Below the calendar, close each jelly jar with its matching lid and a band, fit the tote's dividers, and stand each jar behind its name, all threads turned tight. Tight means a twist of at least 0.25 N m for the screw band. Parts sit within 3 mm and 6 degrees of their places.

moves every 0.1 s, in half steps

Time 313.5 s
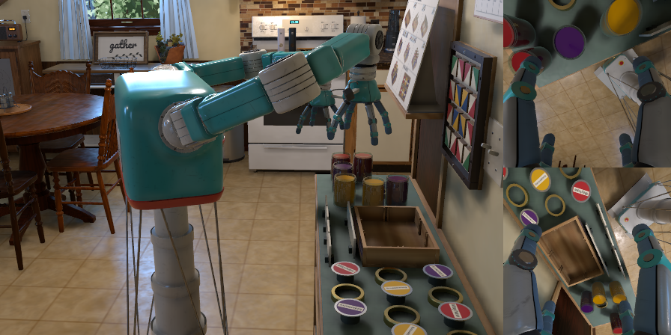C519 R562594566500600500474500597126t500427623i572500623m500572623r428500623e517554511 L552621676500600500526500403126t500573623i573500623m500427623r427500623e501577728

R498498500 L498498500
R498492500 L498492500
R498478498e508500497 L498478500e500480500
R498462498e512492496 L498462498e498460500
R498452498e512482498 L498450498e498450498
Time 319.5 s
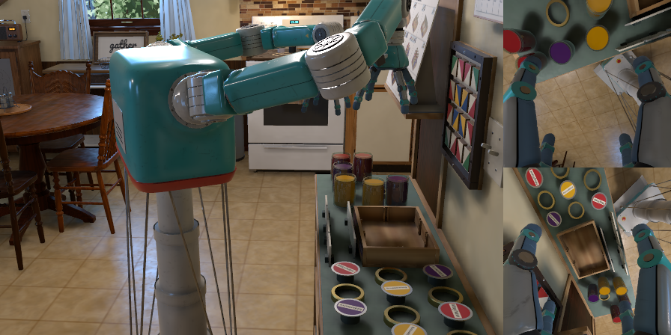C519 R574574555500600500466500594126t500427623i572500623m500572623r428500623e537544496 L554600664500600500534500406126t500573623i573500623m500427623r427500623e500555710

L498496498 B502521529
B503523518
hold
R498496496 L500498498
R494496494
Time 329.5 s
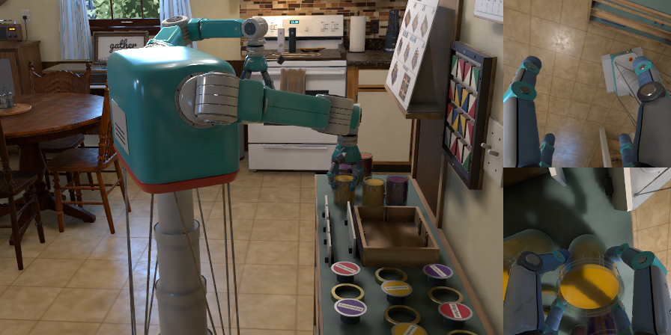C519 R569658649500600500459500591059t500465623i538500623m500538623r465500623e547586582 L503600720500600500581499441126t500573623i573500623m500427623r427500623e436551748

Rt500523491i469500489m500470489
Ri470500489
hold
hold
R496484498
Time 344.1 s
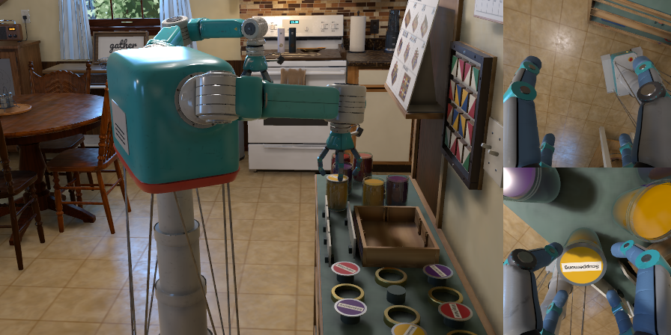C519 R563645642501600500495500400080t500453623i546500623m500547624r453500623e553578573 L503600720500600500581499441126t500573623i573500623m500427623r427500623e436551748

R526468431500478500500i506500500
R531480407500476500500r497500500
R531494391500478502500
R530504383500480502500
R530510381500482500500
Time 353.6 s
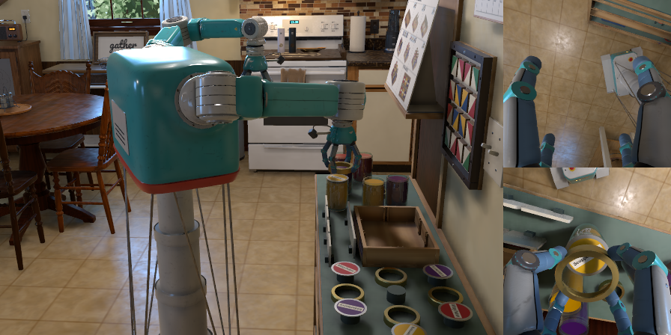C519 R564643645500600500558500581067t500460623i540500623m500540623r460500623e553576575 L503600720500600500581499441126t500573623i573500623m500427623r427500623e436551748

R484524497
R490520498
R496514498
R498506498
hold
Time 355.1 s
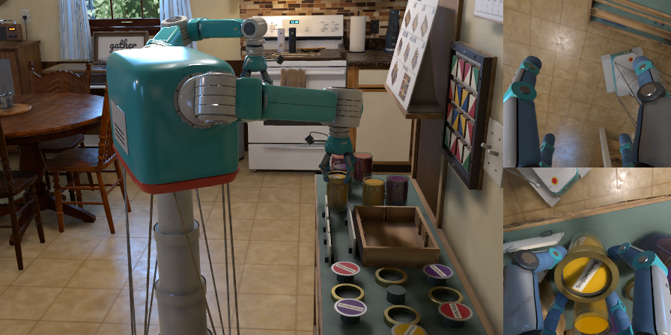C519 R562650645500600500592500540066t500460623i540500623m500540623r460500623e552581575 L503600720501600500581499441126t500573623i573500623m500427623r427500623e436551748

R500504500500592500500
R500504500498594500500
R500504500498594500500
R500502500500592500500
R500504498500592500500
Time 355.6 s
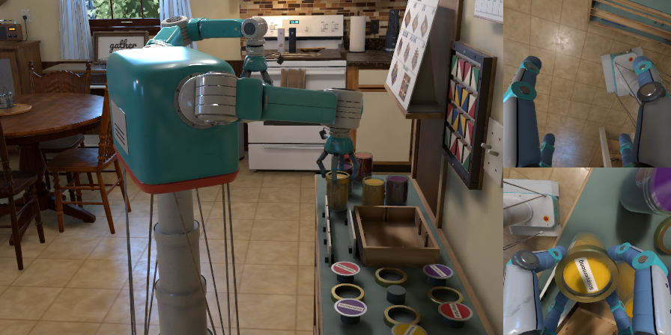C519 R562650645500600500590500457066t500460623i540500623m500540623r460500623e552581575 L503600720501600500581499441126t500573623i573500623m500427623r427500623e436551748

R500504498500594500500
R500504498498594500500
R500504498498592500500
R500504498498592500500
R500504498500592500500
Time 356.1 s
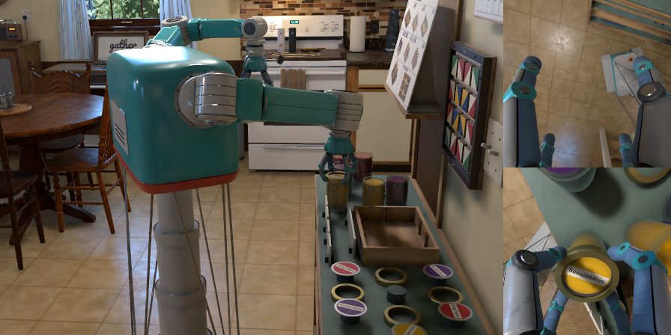C519 R563650645500600500526500403066t500460623i540500623m500540623r460500623e552582575 L503600720501600500581499441126t500573623i573500623m500427623r427500623e436551748

R500504498500594500500
R500504498498594500500
R500504498498592500500
R500504498498592500500
R500504498500592502500i483499496m501483496r517499496
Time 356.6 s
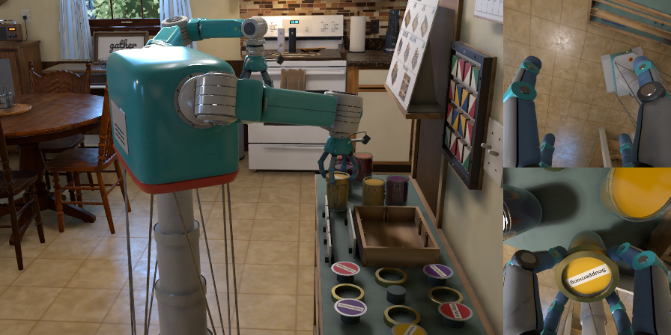C519 R563650645501600500444500417066t500460623i540500623m500540623r460500623e551583575 L503600720501600500581499441126t500573623i573500623m500427623r427500623e436551748

R500504498500594502500
R500504498498594500500i483499496m501483496r517499496
R498504498498594500500i483499497m501483496r518499496
R498504498500592500500i483499497m501483496r518499496
R500504498500592502500i483499497m501483496r517499496
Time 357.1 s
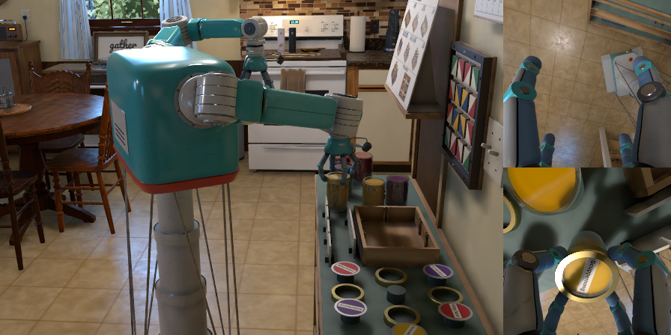C519 R563651645501600500401501489066t500460623i540500623m500540623r460500623e551585574 L503600720501600500581499441126t500573623i573500623m500427623r427500623e436551748

R500504498500594502500i483499496m501483496r517499496
R498504498498592500500i483499496m501483496r517499496
R498504498498592500500i483499496m501483496r517499496
R498504498500594502500i483499497m501483496r517499496
R498504498500594502500i483499497r517499497
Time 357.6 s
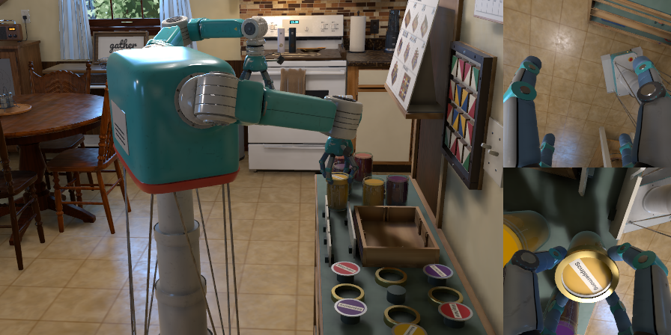C519 R563651645500600500427500569066t500460623i540500623m500540623r460500623e551586575 L503600720501600500581499441126t500573623i573500623m500427623r427500623e436551748

R498504498500592500500i483499497r517499497
R498504498500590500500i483499496m501483496r517499496
R498504498500562500500i483499496m501483496r517499496
R498504498500526500500i483499496m501483496r517499496
Ri483499497r517499497
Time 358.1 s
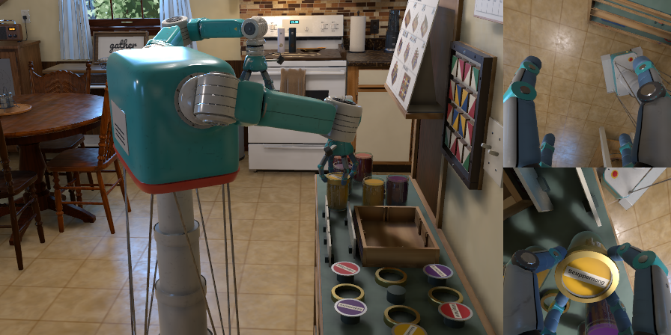C519 R562651645501600500472501596066t500460623i540500622m500540623r460500623e550588574 L503600720501600500581499441126t500573623i573500623m500427623r427500623e436551748

Ri483499497r517499497
R500498500t500510498i485499497m501485497r515499497
Rt500504499i494500499m500494499r506500499
Rt500499500i501500500m500501500r499500500
Rt500498500i502500500m500502500r498500500
Rt500497500i503500500m500503500r497500500
Rt500496500i503500500m500504500r496500500
Rt500497500m500503500
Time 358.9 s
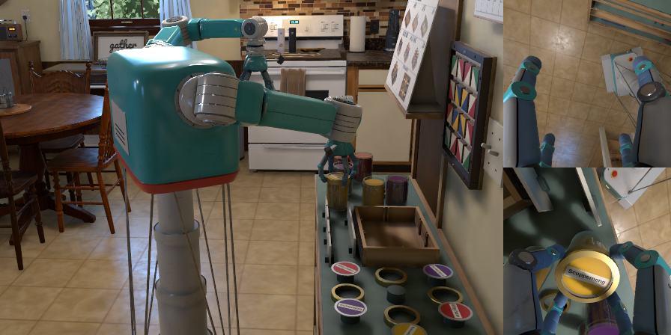C519 R563651645500600500472500596073t500457623i543500623m500543623r457500623e550588575 L503600720500600500581499441126t500573623i573500623m500427623r427500623e436551748

Ri502500500
R498496498500498500500
R498498498500472500500
R498500498500438500500
R498500498500416500500
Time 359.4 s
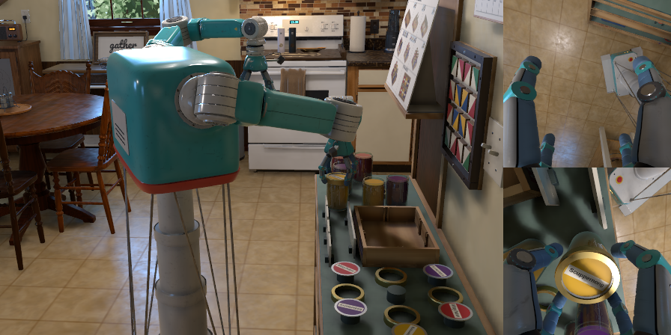C519 R563651645500600500451500587077t500455623i545500623m500545623r455500623e550587574 L503600720500600500581499441126t500573623i573500623m500427623r427500623e436551748

R498498498502410500500
R498496500502408500500
R498496500500408500500
R498496500500408500500
R498496500500408500500
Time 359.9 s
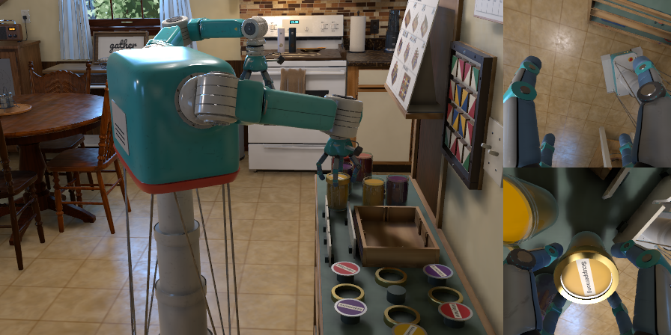C519 R562651645500600500402500520077t500455623i545500623m500545623r455500623e551585575 L503600720500600500581499441126t500573623i573500623m500427623r427500623e436551748

R500496498502408500500
R500496498502408500500
R498496498500408500500
R498496500500408500500
R498498500502406500500
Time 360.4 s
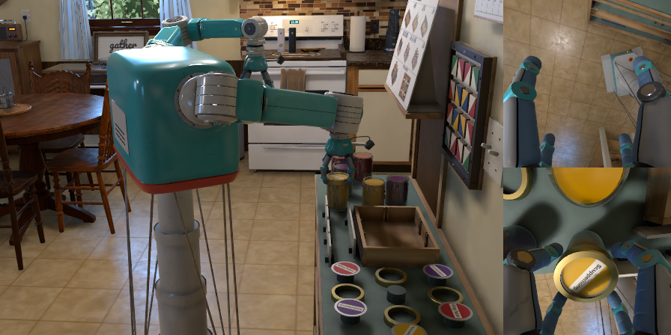C519 R563651645500600500422499438077t500455623i545500623m500545623r455500623e551583575 L503600720500600500581499441126t500573623i573500623m500427623r427500623e436551748

R498498500502408500500
R498496500502408500500
R498494500502408500500
R498496498500408498500
R500496498500410498500
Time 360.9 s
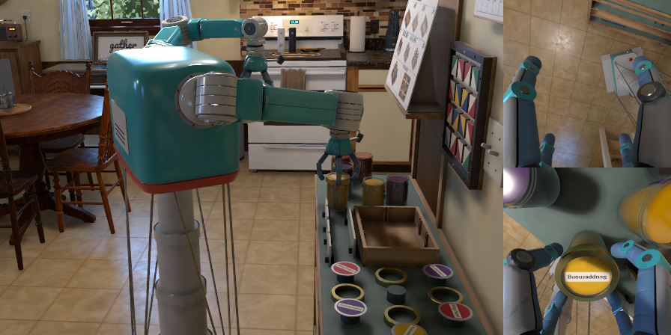C519 R563651645500600500497500400077t500455623i545500623m500545623r455500623e552582575 L503600720500600500581499441126t500573623i573500623m500427623r427500623e436551748

R500496500500418500500
R498496500502428500500t500503500i497500500m500497500r503500500
R496498500502454500500t500505500i495500500m500495500r505500500
R498498498500482500500
Rt500505500i495500500m500495500r505500500
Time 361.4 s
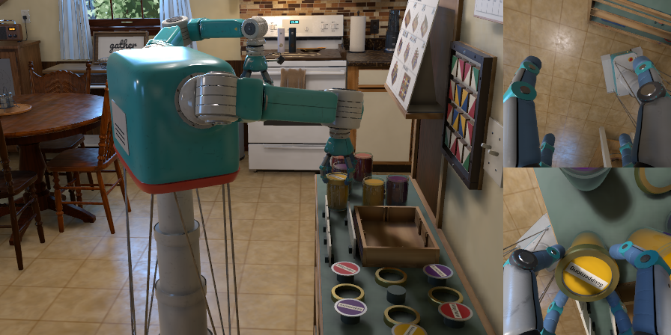C519 R563651645500600500548500412070t500458623i542500623m500542623r458500623e552581575 L503600720500600500581499441126t500573623i573500623m500427623r427500623e436551748

Rt500500501i500500501m500495500r505500500
Rt500502500i496500500m500496500r504500500
Rt500510499i485500498m500486498r514500498
Rt500518496i474500494m500476494r523500494
Rt500521494i471500491m500472491r527500491
hold
Rt500519495r527500492
Rm500473492
Rr526500492
R500496500500502500500
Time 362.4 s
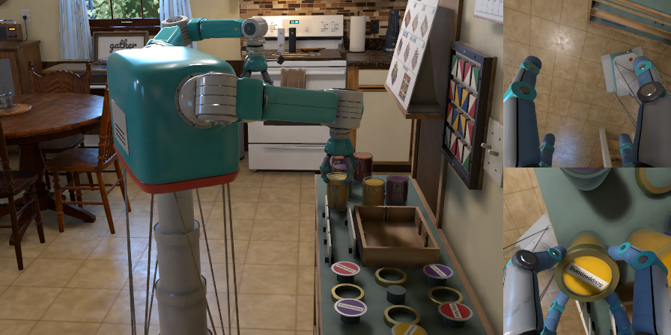C519 R563651645500600500548500412066t500460623i540500623m500539623r461500623e552581575 L503600720500600500581499441126t500573623i573500623m500427623r427500623e436551748

R498502500500532500500
R498506500500570500500
R498512498500590500500
R498516498498594500500
R500516498498594502500
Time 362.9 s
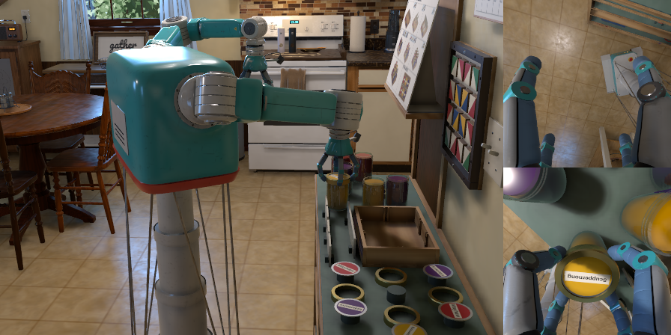C519 R563651645500600500489500401066t500460623i540500623m500539623r461500623e551582575 L503600720501600500581499441126t500573623i573500623m500427623r427500623e436551748

R500516498498596502500
R500518498498596500500
R500518498498596500500
R500518498498594502500
R500520498498594502500
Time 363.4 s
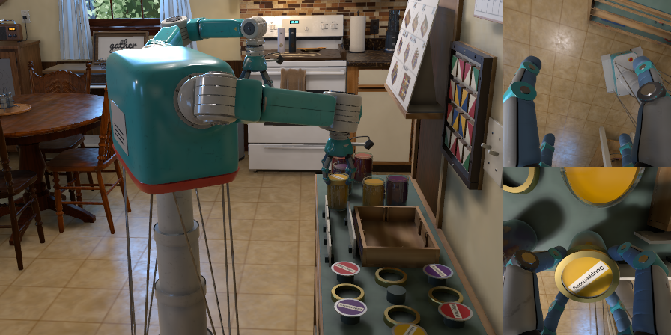C519 R563652645500600500416500446066t500460623i540500622m500539623r461500623e551583575 L503600720501600500581499441126t500573623i573500623m500427623r427500623e436551748

R500520498498596500500
R500518496498596500500
R500518496498596502500
R500520496498596502500
R500520496498594502500
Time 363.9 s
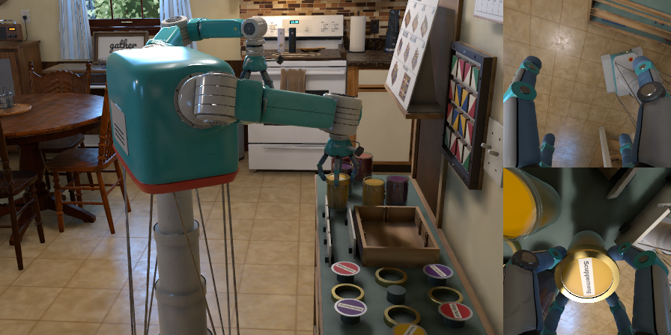C519 R563652646500600500405500531066t500460623i540500622m500539623r461500622e551585575 L503600720501600500581499441126t500573623i573500623m500427623r427500623e436551748

R500520496498596502500
R500518496498596502500
R500518496498596502500
R500520496498592502500
R498520496500562502500
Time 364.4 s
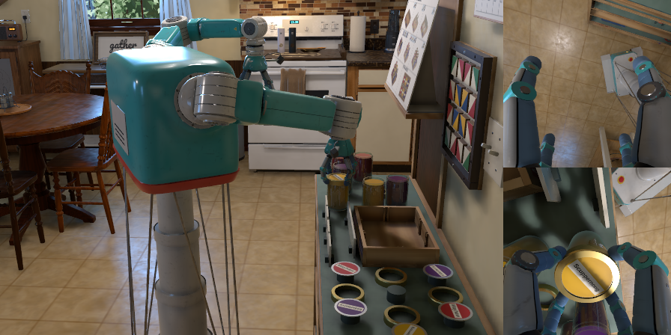C519 R563652646501600500462500593066t500460623i540500622m500539623r461500622e550586575 L503600720501600500581499441126t500573623i573500623m500427623r427500623e436551748

R498520496500526502500
R502498500500494500500
hold
hold
hold
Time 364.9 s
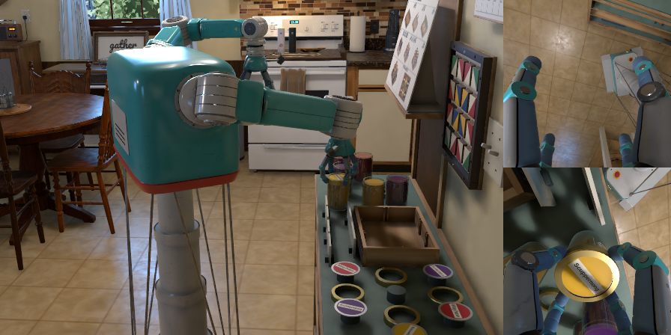C519 R563652646501600500467500594066t500460623i540500622m500539623r461500622e551586575 L503600720500600500581499441126t500573623i573500623m500427623r427500623e436551748

hold
Rt500513497i480500495m500481495r519500495
Rt500504499i494500499m500494499r506500499
Rt500499500i501500500m500501500r499500500
Rt500498500i502500500m500502500r498500500
Rt500497500i503500500m500503500r497500500
Rt500496500i504500500m500505500r495500500
Rt500495500i506500500m500507500r494500500
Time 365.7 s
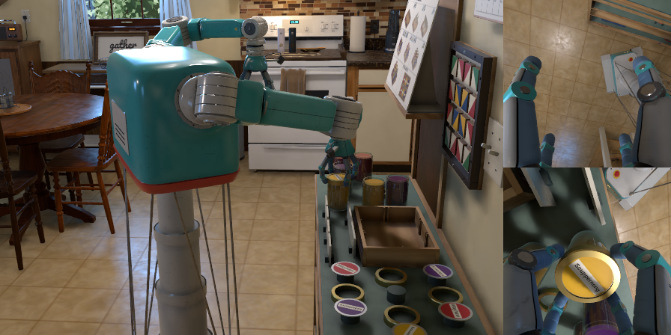C519 R563652646501600500467500594074t500456623i544500622m500543623r457500623e551586575 L503600720500600500581499441126t500573623i573500623m500427623r427500623e436551748

R498498500i504500500m500505500
hold
hold
R498494500
R498480498
R500466498500496500500
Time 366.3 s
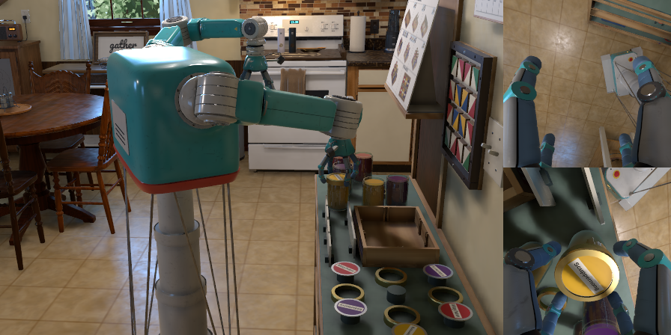C519 R563651646501600501467500594082t500452623i548500623m500548623r453500623e551586575 L503600720500600500581499441126t500573623i573500623m500427623r427500623e436551748

R508460496500484498500
R520458495500470494500t500496500i504500500m500504500r495500500
R542460491500460492500i504500501r495500501
R564466484500458492500
R575480480500458494500
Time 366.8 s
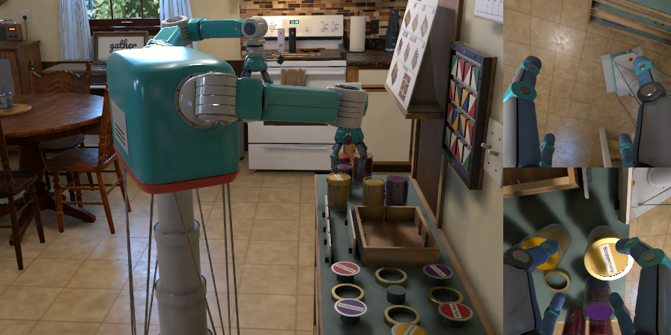C519 R573641644505600501442502582089t500449623i551500623m500551623r448500623e553579573 L503600720501600500581499441126t500573623i573500623m500427623r427500623e436551748

R573496482500460494500
R564506486498466492500
R550512488498472494500
R530516493500478496500
R514516496500486496500
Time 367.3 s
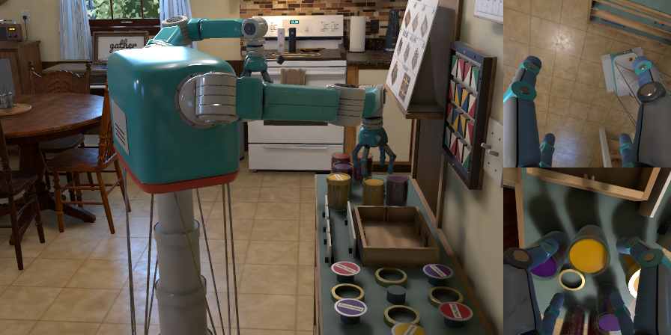C519 R588643640509600502421506561089t500448623i552500623m500551623r448500623e553579574 L503600720500600500581499441126t500573623i573500623m500427623r427500623e436551748

R506508498
R500500498500498498500
hold
hold
R496506498500510500500
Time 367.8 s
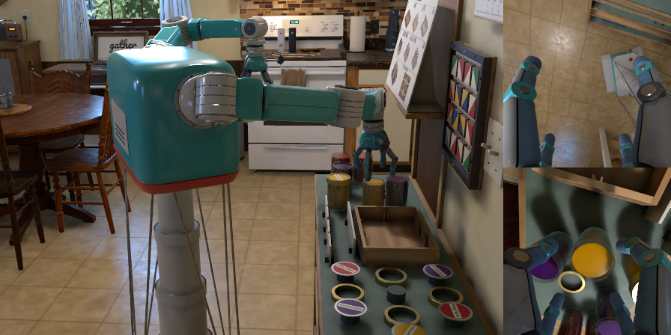C519 R589645640511599502419508558089t500448623i552500623m500551623r448500623e552580574 L503600720500600500581499441126t500573623i573500623m500427623r427500623e436551748

R494518498500516500500
R494532498500512500500
R496544498500506500500t500504501i496500500m500497501r503500500
R496544498m500497501r504500500
R498534500t500503500m500497500r504500500
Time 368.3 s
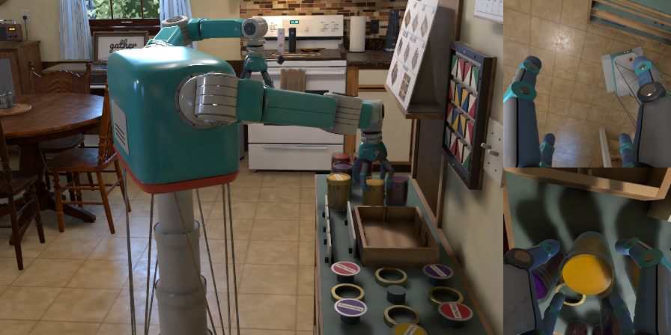C519 R588654639511599501425507565085t500451623i550500623m500550623r449500623e551585576 L503600720500600500581499441126t500573623i573500623m500427623r427500623e436551748

R498524500t500504500i495500500m500494500r505500500
R498514500t500500499i499500500m500499500r502500500
Rt500503500i492500500m500493500r508500500
Rt500499500i501500500m500502500r499500500
Rt500504501i497500500m500497500r503500500
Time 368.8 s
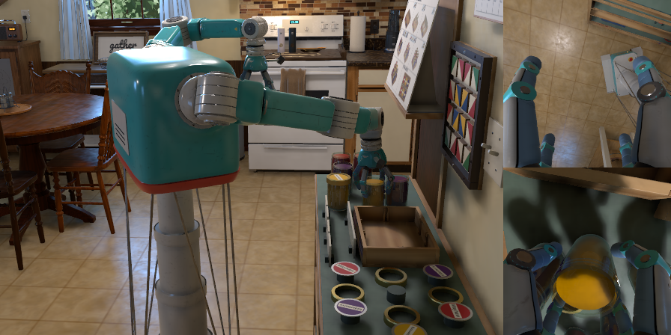C519 R588658639511599501424508565078t500454623i545500623m500545624r455500623e549587577 L503600720500600500581499441126t500573623i573500623m500427623r427500623e436551748

Rt500505500i495500500m500495500r505500500
Ri495500500m500495500r505500500
Rt500505500i495500500m500495500r505500500
Rt500505500i495500500m500495500r505500500
Rt500505500i495500500m500495500r505500500
